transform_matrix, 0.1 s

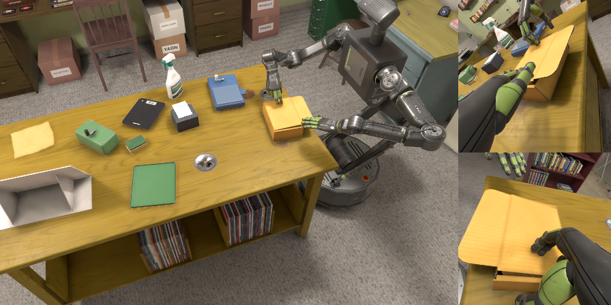R 445 -97 857, -27 14 -95, 45 89 1, 73, tips 15 3 124, 24 91 125, 6 91 126, -10 40 66, -21 39 60. L 363 213 854, 9 -22 -97, -54 81 -23, 28, tips 55 -104 75, 26 -140 101, 5 -154 102, -18 -145 97, -40 -123 85. Base. Camera 1121 1221 2125, -18 -62 -76, -95 31 -3
right matrix: -0.855 0.446 -0.266 0.445 0.423 0.895 0.143 -0.097 0.302 0.010 -0.953 0.857; gripper: 0.073; thumb: 0.015 0.003 0.124; index: 0.024 0.091 0.125; middle: 0.006 0.091 0.126; ring: -0.010 0.040 0.066; little: -0.021 0.039 0.060
left matrix: -0.838 -0.538 0.091 0.363 -0.544 0.810 -0.221 0.213 0.046 -0.235 -0.971 0.854; gripper: 0.028; thumb: 0.055 -0.104 0.075; index: 0.026 -0.140 0.101; middle: 0.005 -0.154 0.102; ring: -0.018 -0.145 0.097; little: -0.040 -0.123 0.085
base: 0.000 0.000 0.000

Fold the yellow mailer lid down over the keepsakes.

right matrix: -0.853 0.447 -0.269 0.446 0.424 0.894 0.141 -0.097 0.304 0.006 -0.953 0.857; thumb: 0.015 0.002 0.125; index: 0.024 0.090 0.125
left matrix: -0.749 -0.656 0.090 0.376 -0.661 0.732 -0.166 0.180 0.043 -0.184 -0.982 0.874; thumb: 0.056 -0.104 0.075; index: 0.027 -0.143 0.097; middle: 0.005 -0.153 0.102; ring: -0.017 -0.145 0.097
